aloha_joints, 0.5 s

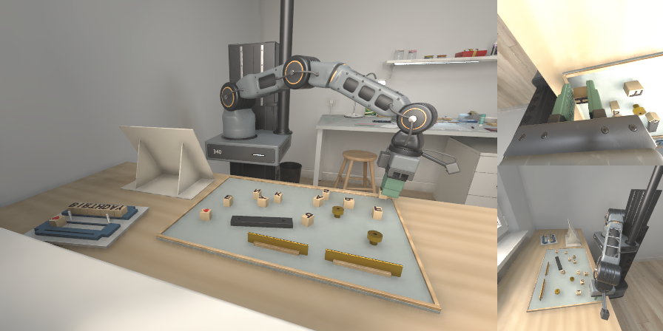R joints -63 69 46 -3 72 -21, 346 530 44, -1 -13 -99, 100 -8 0, 23. Torso joints 458. Base. Camera 996 361 312, -89 -31 -33, -32 95 -1
[-1.092, 1.204, 0.806, -0.056, 1.254, -0.375, 0.24, 0.458, 0.000, 0.000, 0.000]

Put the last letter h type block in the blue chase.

[-0.968, 0.930, 1.196, -0.081, 1.133, -0.506, 0.00, 0.458, 0.000, 0.000, 0.000]
